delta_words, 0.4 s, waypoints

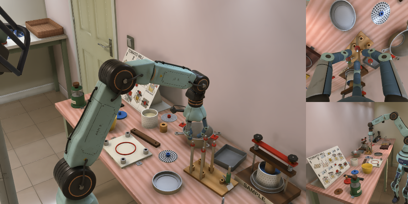R 168 817 1168, 0 100 0, 61 0 79, 30, tips 0 -23 146, 20 11 147, -20 11 147. Base. Camera 1043, 0 49 87, 100 0 0

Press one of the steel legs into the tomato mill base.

R left 1 down 110 near 1 tipaway 0 open 1t500500500i500500500m500500500 B500500500
